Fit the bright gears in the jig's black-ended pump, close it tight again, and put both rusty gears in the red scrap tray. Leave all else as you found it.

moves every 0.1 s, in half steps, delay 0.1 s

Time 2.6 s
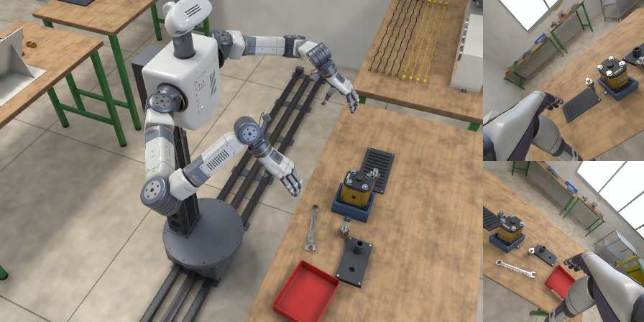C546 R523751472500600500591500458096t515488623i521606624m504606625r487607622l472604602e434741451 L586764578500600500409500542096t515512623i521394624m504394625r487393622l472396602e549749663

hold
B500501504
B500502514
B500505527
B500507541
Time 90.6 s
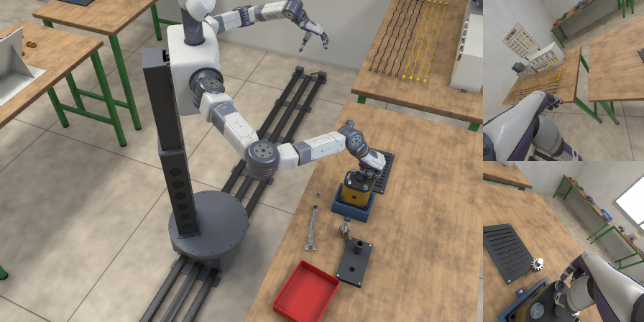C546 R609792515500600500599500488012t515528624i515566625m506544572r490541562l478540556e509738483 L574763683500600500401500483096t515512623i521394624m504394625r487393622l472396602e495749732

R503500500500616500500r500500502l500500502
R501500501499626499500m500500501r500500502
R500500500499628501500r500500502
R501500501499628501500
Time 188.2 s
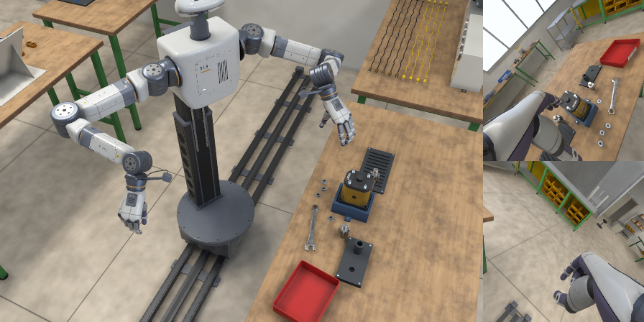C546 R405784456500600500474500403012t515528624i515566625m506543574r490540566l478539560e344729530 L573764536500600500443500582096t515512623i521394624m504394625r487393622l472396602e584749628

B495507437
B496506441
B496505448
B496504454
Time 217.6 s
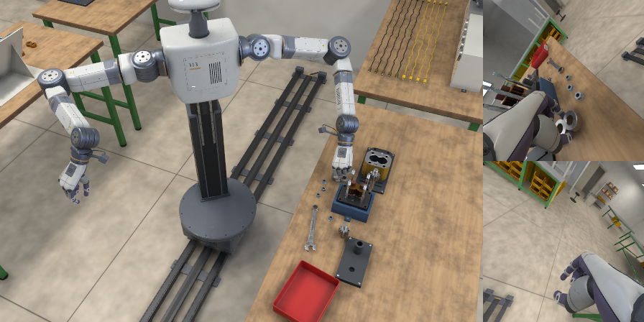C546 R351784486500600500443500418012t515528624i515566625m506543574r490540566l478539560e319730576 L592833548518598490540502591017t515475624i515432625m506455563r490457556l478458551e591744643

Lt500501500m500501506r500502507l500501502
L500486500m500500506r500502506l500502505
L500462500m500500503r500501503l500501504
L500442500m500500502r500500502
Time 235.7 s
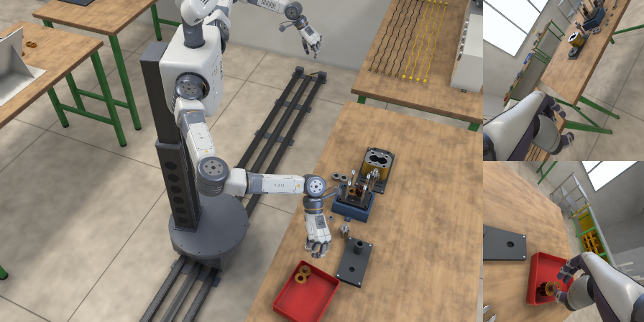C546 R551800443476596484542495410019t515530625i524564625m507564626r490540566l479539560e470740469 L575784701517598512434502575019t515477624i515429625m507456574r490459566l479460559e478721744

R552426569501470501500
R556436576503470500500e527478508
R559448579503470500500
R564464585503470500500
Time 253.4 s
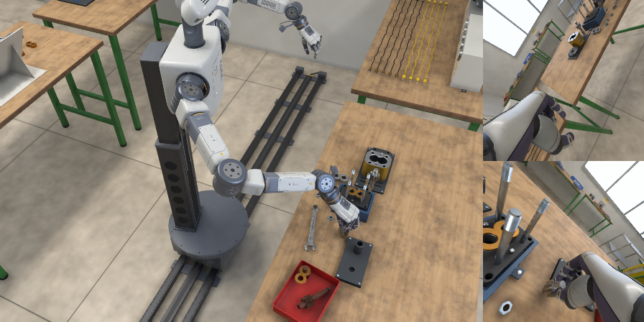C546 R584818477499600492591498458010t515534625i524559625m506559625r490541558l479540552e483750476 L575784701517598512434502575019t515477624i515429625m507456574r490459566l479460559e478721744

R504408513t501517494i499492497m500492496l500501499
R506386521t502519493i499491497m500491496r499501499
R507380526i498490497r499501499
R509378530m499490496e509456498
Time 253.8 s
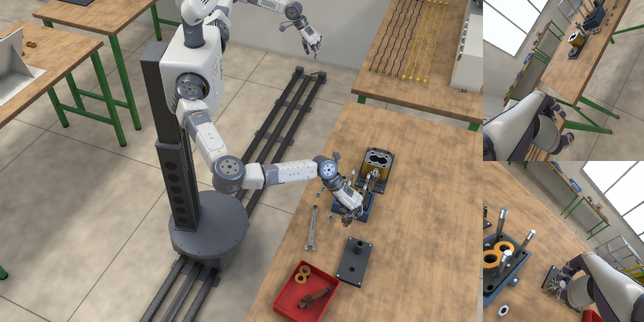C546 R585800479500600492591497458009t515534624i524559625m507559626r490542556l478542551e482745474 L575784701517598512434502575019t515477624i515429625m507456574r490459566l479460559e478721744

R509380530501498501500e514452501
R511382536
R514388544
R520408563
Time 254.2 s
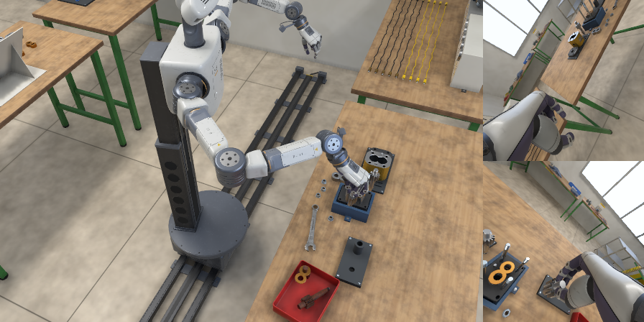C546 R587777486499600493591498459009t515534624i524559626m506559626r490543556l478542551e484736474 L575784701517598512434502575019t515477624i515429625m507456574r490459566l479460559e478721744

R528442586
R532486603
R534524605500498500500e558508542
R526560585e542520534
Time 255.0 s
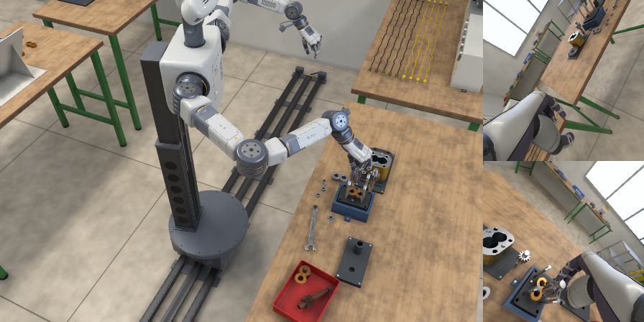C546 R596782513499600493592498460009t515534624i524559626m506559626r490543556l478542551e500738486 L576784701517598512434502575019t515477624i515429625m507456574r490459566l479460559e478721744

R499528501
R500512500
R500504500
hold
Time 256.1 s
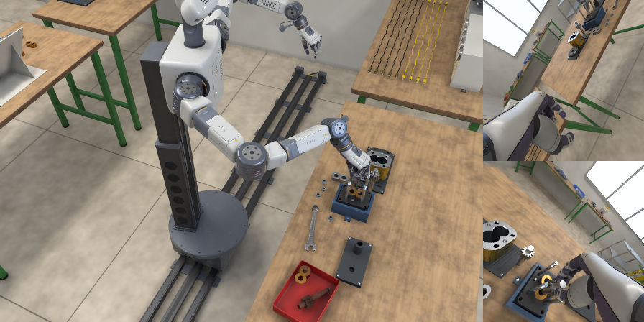C546 R596791513500600493591498460009t515535624i524559626m506559626r490543556l478542551e500742486 L575784701517598512434502575019t515477624i515429625m507456574r490459566l479460559e478721744

R493500507490500493500
R496498504495500494500
hold
Rt501518493i498490496
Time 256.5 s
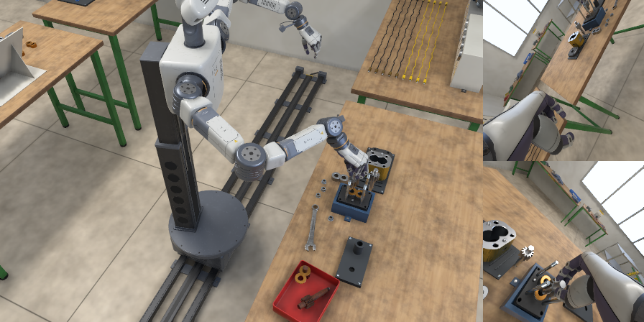C546 R595791514504599488591492460009t515535624i524559626m506559626r490543556l478542551e499742485 L575784701517598512434502575019t515477624i515429625m507456574r490459566l479460559e478721744

hold
hold
hold
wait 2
R500500500
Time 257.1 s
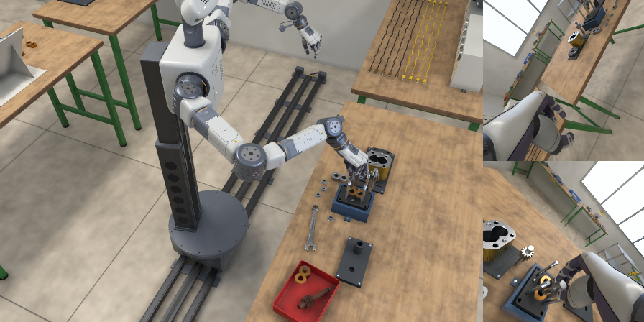C546 R595791514504599488591491460009t515534624i524558625m506558626r490543556l478542551e499742485 L575784701517598512434502575019t515477624i515429625m507456574r490459566l479460559e478721744

R501504499501500501500
R503508497501500504500
R503510497501500504500
R503510500
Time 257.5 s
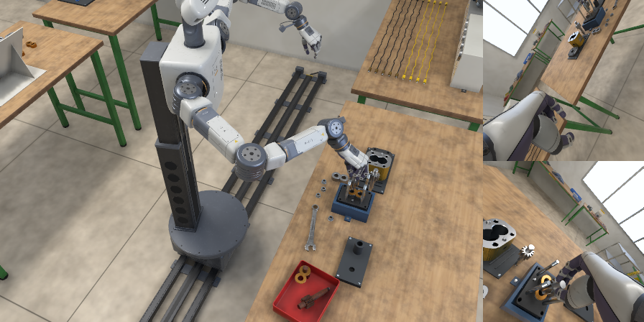C546 R595792513502599489591493460009t515534624i524558625m506558626r490543556l478542551e499743486 L575784701517598512434502575019t515477624i515429625m507456574r490459566l479460559e478721744

R500510500
R500508500
R500510500
R500510500
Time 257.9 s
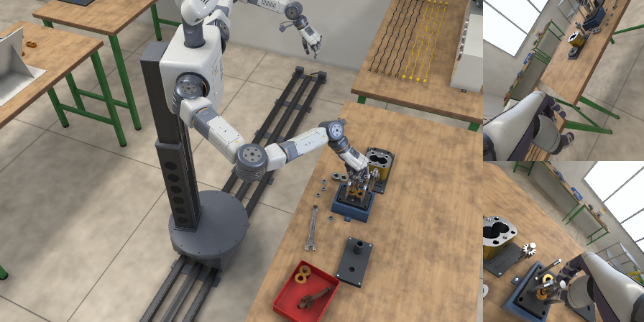C546 R596795513502599489591494460009t515534624i524558625m506558626r490543556l478542551e500744486 L575784701517598512434502575019t515477624i515429625m507456574r490459566l479460559e478721744

R499510501
R499508501
R499510501
R499510501
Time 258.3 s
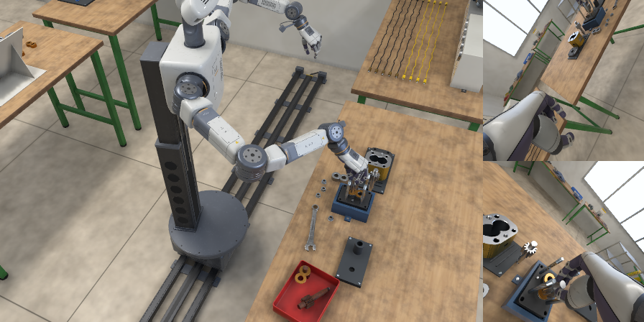C546 R596797513502599489591494460009t515534624i524558625m506558626r490543556l478542551e500745486 L575784701517598512434502575019t515477624i515429625m507456574r490459566l479460559e478721744

R499510501
R500510500
R500510500
R500510500
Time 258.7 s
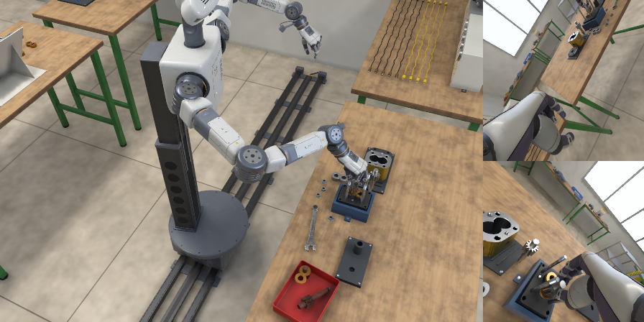C546 R596799513502599489591494460009t515534624i524558625m506558626r490543556l478542551e500746487 L575784701517598512434502575019t515477624i515429625m507456574r490459566l479460559e478721744

R500508500
R500506500
hold
R499498501
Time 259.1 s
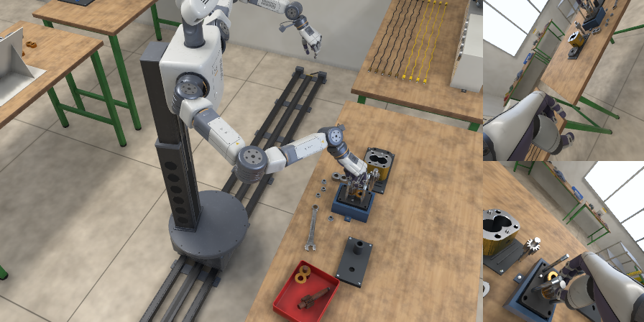C546 R596802513502599489591494460009t515534624i524558625m506558626r490543556l478542551e500747487 L575784701517598512434502575019t515477624i515429625m507456574r490459566l479460559e478721744

hold
Rt501517494
R500500500t500508498i499496499m500495498
Rt500499500i500501500m500501500
Rt500498500i500502500m500502500
R499500501501500501500t500497500i500504500m500504500
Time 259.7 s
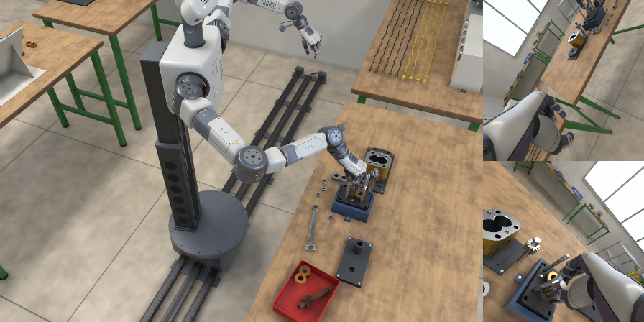C546 R596802513502599489591494460011t514533625i524559626m506559626r490543556l478542551e500747487 L575784701517598512434502575019t515477624i515429625m507456574r490459566l479460559e478721744

R500500500
Rt500499500
hold
Rr500500503l501498502
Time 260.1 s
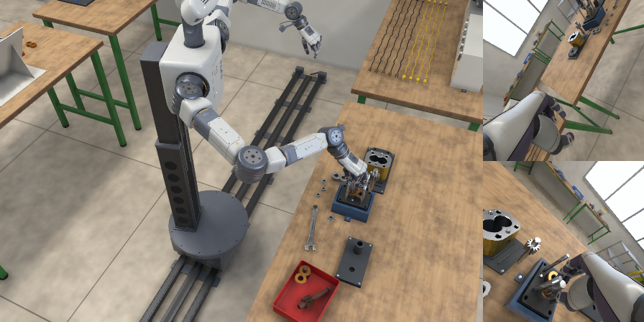C546 R596802513501599489591494460017t514530624i524563626m506563626r490543556l478542551e500747487 L575784701517598512434502575019t515477624i515429625m507456574r490459566l479460559e478721744

R500484500r500499503l501497503
R500462500t501500500r500498507l500498505e502478496
R512434508500504500500t501496500i500505500m500505500r500499504e515466505
R530416521500508500500l501500503e536460524
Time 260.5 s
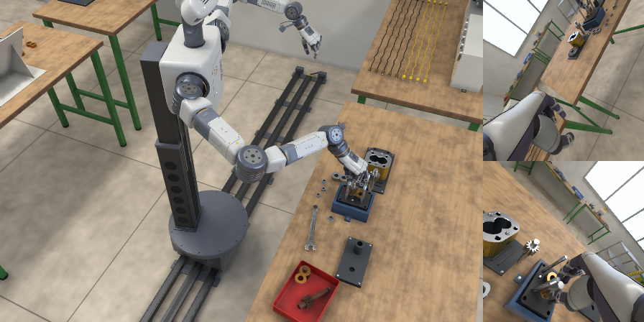C546 R596799513502599489591494460018t514530624i524563626m506563626r490541560l478539554e500746487 L575784701517598512434502575019t515477624i515429625m507456574r490459566l479460559e478721744

R558426542500514503500r500500502l501500502
R583450557500518503500
R595488565498522504500m500500499r500500502l500500502
R596516563498522504500r500500502
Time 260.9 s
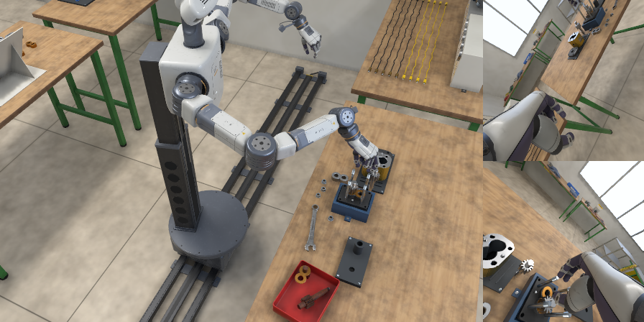C546 R605785520500599490588495452026t515527624i524568626m506568626r490541564l479539558e511739496 L575783701517598512434502575019t515477624i515429625m507456574r490459566l479460559e478721744

R576536550500518503500
R543548529
R515544508
R503532500
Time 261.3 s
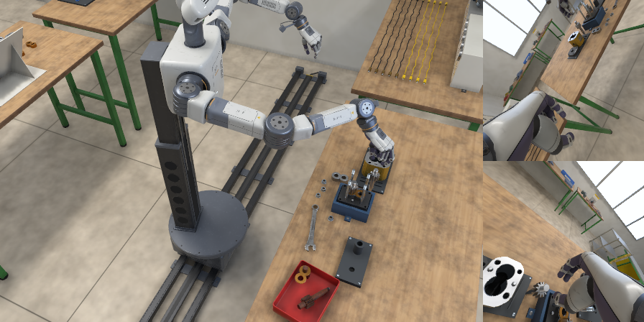C546 R620789530496599490582498443026t515526624i524568626m506568625r490541565l478539559e523740519 L576784702517598512434502575019t515477624i515429625m507456574r490459566l479460559e478721744

R500518497
hold
hold
hold
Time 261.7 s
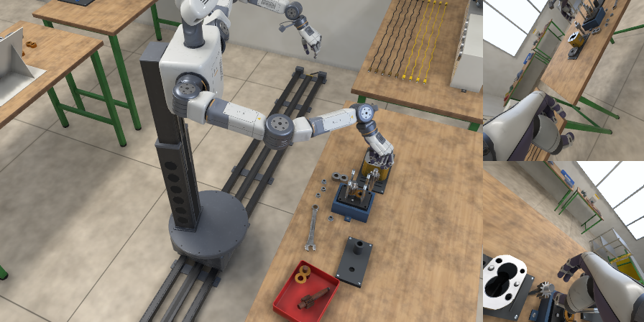C546 R621794530496599490582497443026t515526624i524568626m506568625r490541565l478539559e524743520 L575783701517598512434502575019t515477624i515429625m507456574r490459566l479460559e478721744

hold
hold
hold
hold
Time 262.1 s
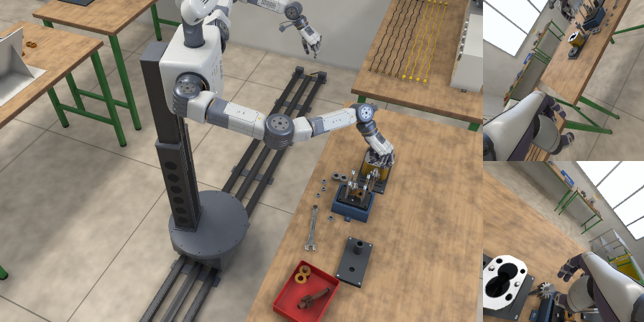C546 R621794530496599490582497443026t515526624i524568626m506568625r490541565l478539559e523743520 L575784701517598512434502575019t515477624i515429625m507456574r490459566l479460559e478721744

R500502500
R500520500500502500500
R500540500
R500552500
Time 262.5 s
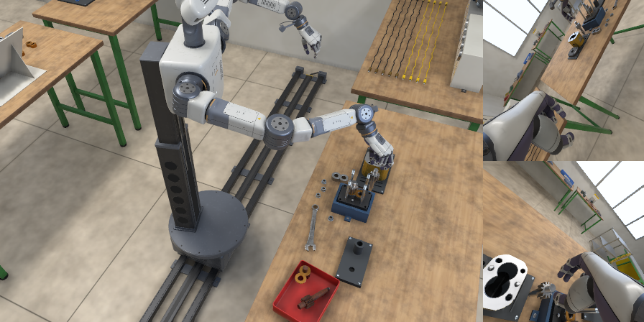C546 R621797530496599490581497442026t515526624i524568626m506568625r490541565l478539559e523743520 L575784701517598512434502575019t515477624i515429625m507456574r490459566l479460559e478721744

R500546500
R500530500
hold
hold
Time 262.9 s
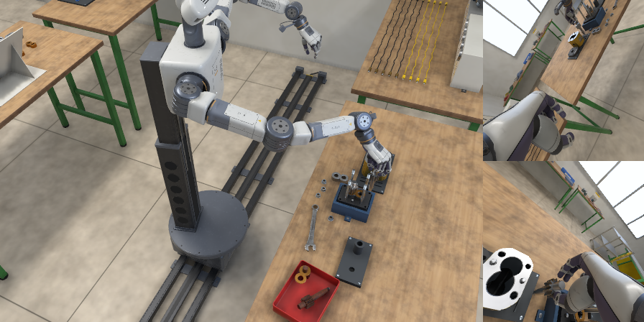C546 R621805530496599490581497442026t515526624i524568626m506568625r490541565l478539559e523747522 L575784701517598512434502575019t515477624i515429625m507456574r490459566l479460559e478721744

Rt500505500i500493500m500496500
hold
Rt500505500i500493499m500495500
Rt500505500i500493499m500495500
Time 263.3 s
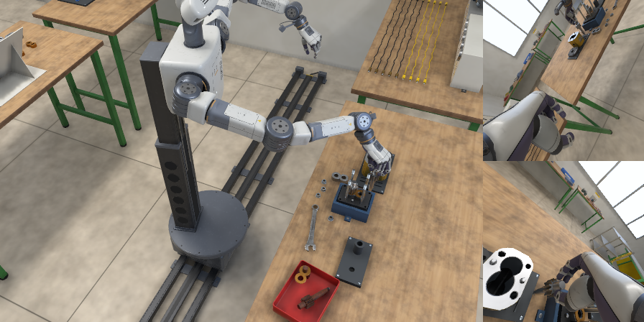C546 R621804530496599490581497442019t515530624i524562626m506565625r490541565l478539559e523747522 L575784701517598512434502575019t515477624i515429625m507456574r490459566l479460559e478721744

Ri500494500m500495500
Rt500499500i499500500m500495500
Rt500499499m500495500
Rt500506499i499496499m500499500
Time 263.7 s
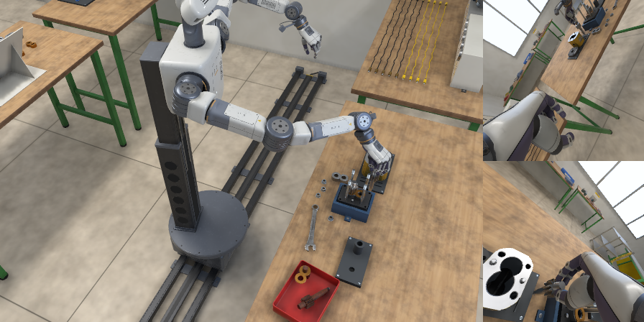C546 R621804530496599490581497442012t515531625i524558626m506559625r490541565l478539559e523747522 L575784701517598512434502575019t515477624i515429625m507456574r490459566l479460559e478721744

Rt501514496i499492498m500498498r500500499l501501499
Rt501515496m499498498r500500497l501501497
Rt501515496i499492498m499495498
Ri498491497m500494498r500500497l501500497
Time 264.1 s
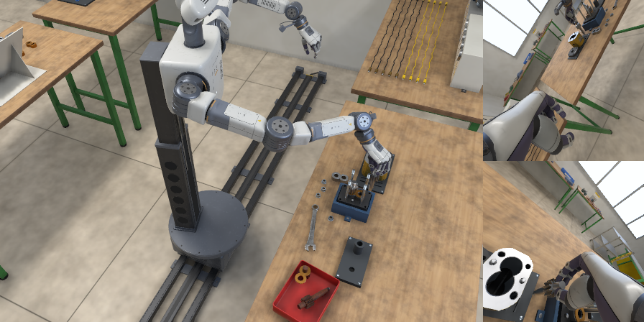C546 R621804530496599490581497442010t515533624i524558626m506558625r490541563l479540557e523747522 L575784701517598512434502575019t515477624i515429625m507456574r490459566l479460559e478721744

Ri498490497r500500497
Rt502515495m500494497l500500498
Rm499495497r500501497l500500498
hold
R500490500t502514496r500501497l500501498e503488497
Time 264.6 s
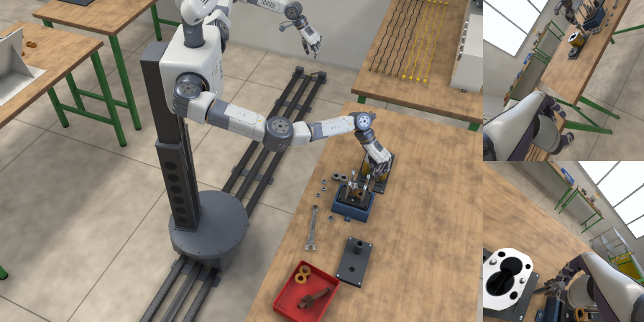C546 R621804530496599490581497442009t515533625i525557626m506558625r490541559l479540554e523747522 L575784701517598512434502575019t515477624i515429625m507456574r490459566l479460559e478721744

R500470500
R499438499t502515495i497490496r500501498l500501498
R493406495500498500500t502517495i497489496m500495498l500501499
R489384491t502518493i497488495m500494497r500501499l500501499
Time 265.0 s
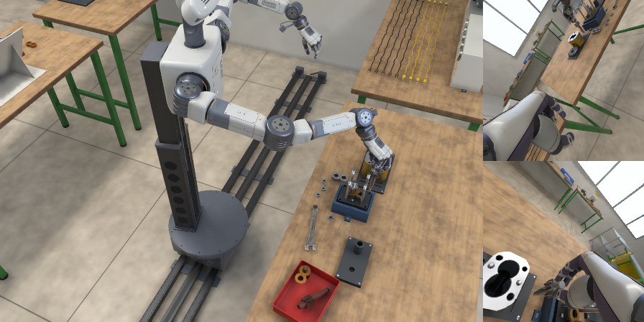C546 R621800530496599490581497442009t515534625i524558626m506557624r490542557l478541552e523744521 L576784701517598512434502575019t515477624i515429625m507456574r490459566l479460559e478721744

R486376485500498500500t503519493i497487495
R485374484500498500500m500493497e491440470
R485378484500496500500e493440474
R482380481e488438475
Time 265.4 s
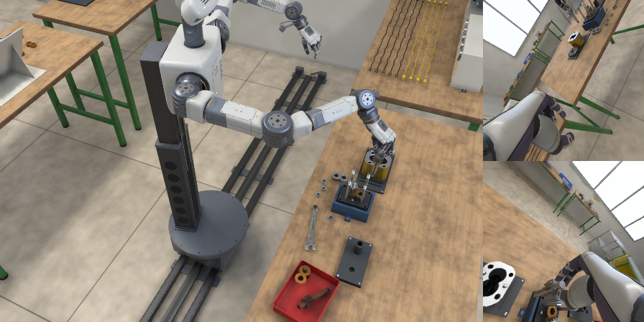C546 R618774527497599490582497443009t515534624i524558626m506557624r490543556l478542551e522734514 L575784701517598512434502575019t515477624i515429625m507456574r490459566l479460559e478721744

R476382476501496501500
R461408457
R442454437500496500500
R438510429
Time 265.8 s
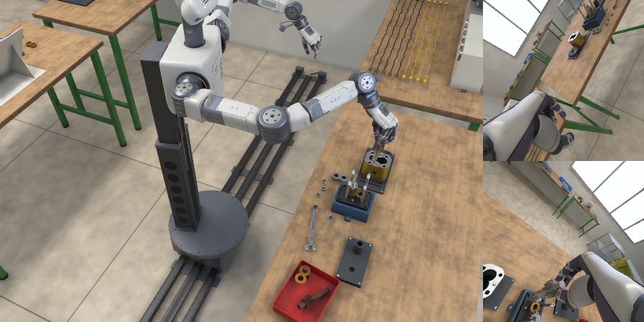C546 R614755522497599490584497445009t515534624i524558626m506557625r490543556l478542551e519724508 L576784701517598512434502575019t515477624i515429625m507456574r490459566l479460559e478721744

R449558441
R469578463500498503500e465538456
R486572485e478530476
R497548500e493518493
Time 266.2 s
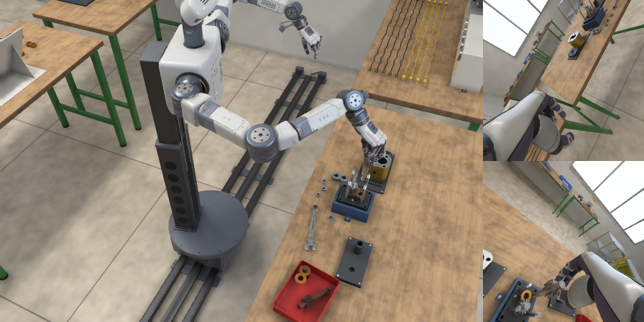C546 R603765510497599489584497447009t515534624i524558626m506557625r490543556l478542551e509730494 L575783701517598512434502575019t515477624i515429625m507456574r490459566l479460559e478721744

R500528506i497486494m500494497e494512497
R499512501
hold
R499500499
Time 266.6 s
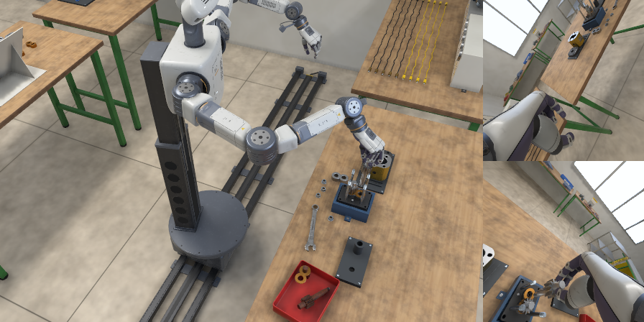C546 R603770510496599489585497447009t515534624i524558626m506557624r490543556l478542551e508733493 L576784701517598512434502575019t515477624i515429625m507456574r490459566l479460559e478721744

hold
hold
hold
hold
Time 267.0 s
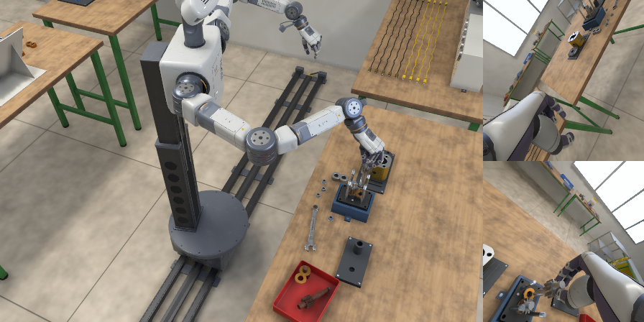C546 R603771510496599489585497447009t515534624i524558626m506557624r490543556l478542551e508733493 L576784701517598512434502575019t515477624i515429625m507456574r490459566l479460559e478721744

hold
hold
R499502501501488499500i497485494m500495498
R500508503501472499500
